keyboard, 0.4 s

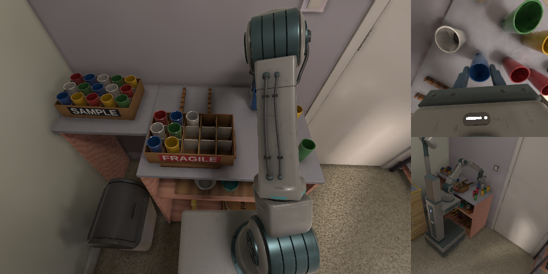R 226 579 647, 0 100 1, 68 0 -74, 47. Base. Head 0 54. Camera 685, 0 81 58, 100 0 0

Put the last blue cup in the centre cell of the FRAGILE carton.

> a7 r85 s5 x6
